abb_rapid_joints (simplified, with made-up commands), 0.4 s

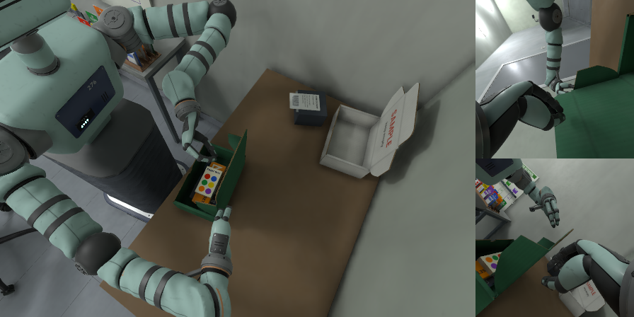R joints 73 31 -7 50 149 -128 -28, 600 -133 974, -11 53 -84, -18 82 54, 19, tips 13 23 104, 18 55 105, 4 56 105. L joints 93 58 -71 131 31 -57 38, 515 -12 1040, 88 -14 -45, 1 96 -27, 1, tips 13 -32 103, 17 -44 104, 3 -48 105. Torso joints 178. Base. Camera 672 -227 1574, -16 40 -90, 92 40 1
T_ROB_R: MoveAbsJ [72.6,30.6,-6.9,50.5,149.3,-127.6,-27.6], v10, fine, tool0;
T_ROB_R: g_MoveTo 19.3;
T_ROB_R: Set_thumb [12.9,23.5,104.2];
T_ROB_R: Set_index [17.7,55.0,104.9];
T_ROB_R: Set_middle [3.7,55.8,104.8];
T_ROB_L: MoveAbsJ [92.7,57.7,-71.3,131.2,30.8,-57.5,38.5], v10, fine, tool0;
T_ROB_L: g_MoveTo 1.1;
T_ROB_L: Set_thumb [13.3,-32.5,103.4];
T_ROB_L: Set_index [17.3,-44.3,104.1];
T_ROB_L: Set_middle [3.4,-47.9,104.5];
Set_torso [178.3];
Set_base [0.0,0.0,0.0];

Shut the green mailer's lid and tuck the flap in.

T_ROB_R: MoveAbsJ [73.3,20.9,-8.1,52.5,135.6,-115.7,-31.7], v300, fine, tool0;
T_ROB_R: g_MoveTo 19.9;
T_ROB_R: Set_thumb [13.1,22.7,104.5];
T_ROB_R: Set_index [17.8,55.2,104.8];
T_ROB_R: Set_middle [3.7,56.0,104.9];
T_ROB_L: MoveAbsJ [102.8,66.6,-80.3,122.6,24.2,-18.1,8.6], v150, fine, tool0;
T_ROB_L: g_MoveTo 3.5;
T_ROB_L: Set_thumb [13.1,-31.4,104.9];
T_ROB_L: Set_index [17.3,-47.9,104.9];
T_ROB_L: Set_middle [3.4,-47.7,105.9];
Set_base [-0.2,0.0,0.0];
